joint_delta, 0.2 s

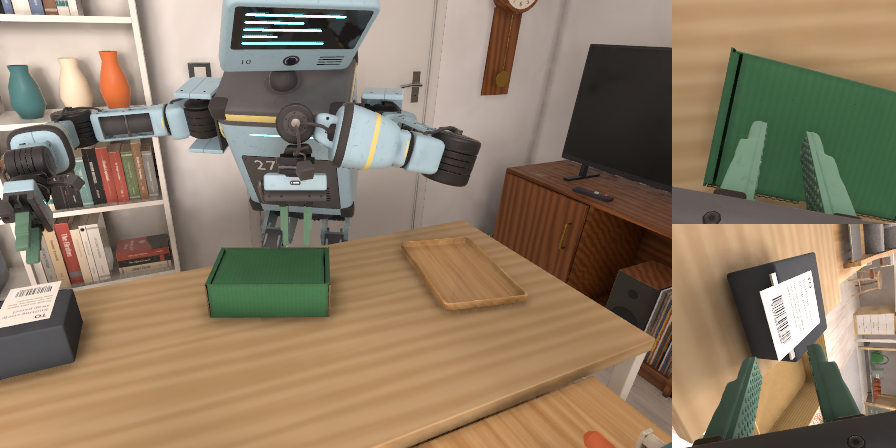R joints 110 75 -78 104 91 -31 -96, 628 -356 120, 73 44 -53, 45 27 85, 37. L joints 124 30 -77 108 79 -102 87, 523 114 134, 25 4 -97, 19 -98 1, 28. Torso joints 303. Base. Camera 1199 280 494, -89 -12 -43, -14 99 2

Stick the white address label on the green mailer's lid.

R429487488497478663489500 B500500500
